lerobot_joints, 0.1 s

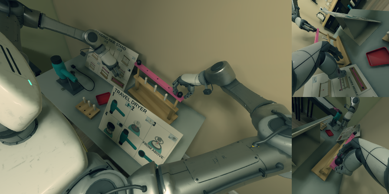R joints 99 57 -112 83 -26 51 99, 631 -126 285, 1 -1 -100, -8 100 -1, 37, tips 14 23 134, 26 76 135, 7 77 135, -11 46 64. L joints 69 87 -90 107 -53 35 93, 541 297 201, 30 5 -95, -1 100 4, 43, tips 14 -21 134, 25 -80 135, 7 -80 135, -11 -43 71. Torso joints 731. Base. Camera 101 -264 861, 52 34 -78, 66 -75 11
{"right_j1.pos": 98.9, "right_j2.pos": 57.4, "right_j3.pos": -111.6, "right_j4.pos": 83.5, "right_j5.pos": -26.2, "right_j6.pos": 50.8, "right_j7.pos": 98.6, "right_grip.pos": 36, "right_thumb_x.pos": 14.0, "right_thumb_y.pos": 23.0, "right_thumb_z.pos": 134.3, "right_index_x.pos": 25.9, "right_index_y.pos": 75.9, "right_index_z.pos": 135.5, "right_middle_x.pos": 7.1, "right_middle_y.pos": 76.6, "right_middle_z.pos": 135.2, "right_ring_x.pos": -10.7, "right_ring_y.pos": 45.6, "right_ring_z.pos": 64.2, "left_j1.pos": 68.8, "left_j2.pos": 87.3, "left_j3.pos": -89.8, "left_j4.pos": 107.1, "left_j5.pos": -52.6, "left_j6.pos": 34.8, "left_j7.pos": 93.4, "left_grip.pos": 41, "left_thumb_x.pos": 13.7, "left_thumb_y.pos": -21.0, "left_thumb_z.pos": 134.0, "left_index_x.pos": 25.5, "left_index_y.pos": -80.0, "left_index_z.pos": 135.4, "left_middle_x.pos": 7.1, "left_middle_y.pos": -80.3, "left_middle_z.pos": 135.1, "left_ring_x.pos": -10.8, "left_ring_y.pos": -43.5, "left_ring_z.pos": 71.1, "t1.pos": 731.3, "forward.pos": 0.0, "left.pos": 0.0, "turn_left.pos": 0.0}

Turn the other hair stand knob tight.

{"right_j1.pos": 96.5, "right_j2.pos": 49.5, "right_j3.pos": -108.3, "right_j4.pos": 70.0, "right_j5.pos": -26.4, "right_j6.pos": 73.7, "right_j7.pos": 75.7, "right_grip.pos": 37, "right_thumb_x.pos": 14.5, "right_thumb_y.pos": 23.2, "right_thumb_z.pos": 134.4, "right_index_x.pos": 25.5, "right_index_y.pos": 77.6, "right_index_z.pos": 135.4, "right_middle_x.pos": 7.1, "right_middle_y.pos": 77.5, "right_middle_z.pos": 135.2, "right_ring_x.pos": -10.6, "right_ring_y.pos": 44.6, "right_ring_z.pos": 69.7, "left_j1.pos": 68.7, "left_j2.pos": 87.3, "left_j3.pos": -89.8, "left_j4.pos": 107.2, "left_j5.pos": -52.6, "left_j6.pos": 34.8, "left_j7.pos": 93.3, "left_grip.pos": 42, "left_thumb_x.pos": 13.7, "left_thumb_y.pos": -21.1, "left_thumb_z.pos": 133.8, "left_index_x.pos": 26.0, "left_index_y.pos": -79.5, "left_index_z.pos": 135.4, "left_middle_x.pos": 7.1, "left_middle_y.pos": -80.4, "left_middle_z.pos": 135.1, "left_ring_x.pos": -11.1, "left_ring_y.pos": -43.8, "left_ring_z.pos": 70.5, "t1.pos": 731.7, "forward.pos": 0.0, "left.pos": 0.0, "turn_left.pos": 0.0}
